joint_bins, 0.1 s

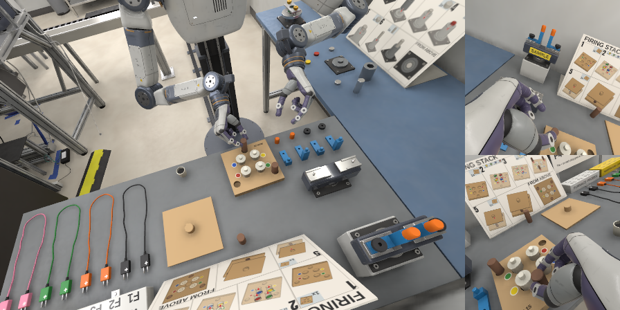R joints 15 19 -54 117 -29 -78 126, 513 -31 78, 60 51 -61, 64 -76 0, 9, tips 15 28 124, 16 61 125, 7 44 67, -10 41 59, -22 40 54. L joints 43 49 -60 126 10 -64 127, 561 104 194, 44 -68 -59, -84 -55 0, 21, tips 15 -22 124, 15 -72 126, 6 -43 74, -10 -40 66, -22 -39 59. Torso joints 764. Base. Camera 939 -105 665, -54 4 -84, 27 95 -13

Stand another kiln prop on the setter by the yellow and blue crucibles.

127 128 128 127 127 129 129 0 128 128 128 128 128 128 128 128 128 128 128 128 128 128 128 128 128 128 128 128 128 128 56 128 128 128 128 128 128 128 128 128 128 128 128 128 128 128 128 128 128 128
